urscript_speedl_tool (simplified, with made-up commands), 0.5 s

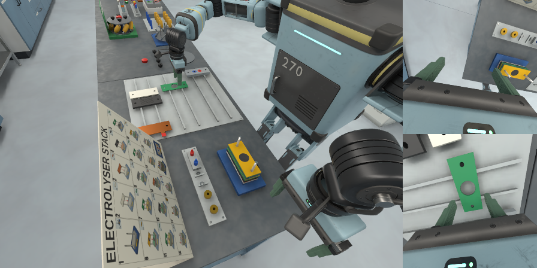R -92 567 848, -1 100 0, -35 0 94, 65. L 211 393 112, 0 100 0, -36 0 93, 110. Base. Camera 619, 4 76 64, 100 -6 0

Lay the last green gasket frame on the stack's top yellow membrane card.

right: speedl(in_tool([0.027, 0.000, 0.036, 0.00, 0.00, 0.00]), a=5)
right: rq_move(104)
left: speedl(in_tool([0.000, 0.000, 0.000, 0.00, 0.00, 0.00]), a=5)
left: rq_move(0)
set_base([0.000, 0.000, 0.000])
